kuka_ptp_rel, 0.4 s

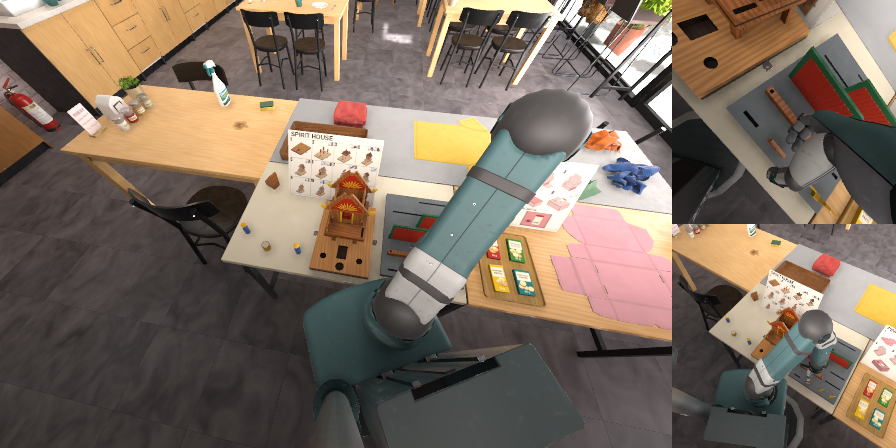R joints 56 32 142 4 -37, 199 -222 93, -55 18 -82, 77 -28 -58, 30, tips 15 29 124, 22 73 99, 5 75 105. Torso joints 726. Base. Head -17 58. Camera 6 152 864, 51 -15 -85, -29 -96 0

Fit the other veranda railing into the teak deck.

PTP_REL {A1 1.61, A2 3.35, A3 -1.27, A4 -2.06, A5 0.33}
